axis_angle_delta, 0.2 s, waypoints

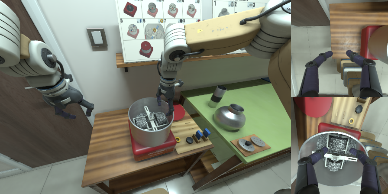R 426 -192 270, 1 -2 -100, -98 -18 -1, 58, tips 0 -39 146, 0 36 147. L 420 164 325, 24 2 -97, 3 -100 -2, 35, tips 0 26 146, 0 -26 147. Base. Head -14 38. Camera 112 -20 615, 76 -19 -62, -24 -97 0

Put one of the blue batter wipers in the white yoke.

right position: -1.7 -3.9 2.7; rotation: 0.01 0.03 1.00 16.5; gripper: 3.8; thumb: 0.0 1.1 0.0; index: 0.0 -1.2 0.0
left position: 0.0 0.0 0.0; rotation: 0.80 -0.60 -0.01 0.1; gripper: 3.6; index: 0.0 0.0 0.0
base: 0.0 0.0 0.0
head: 0.1 0.0
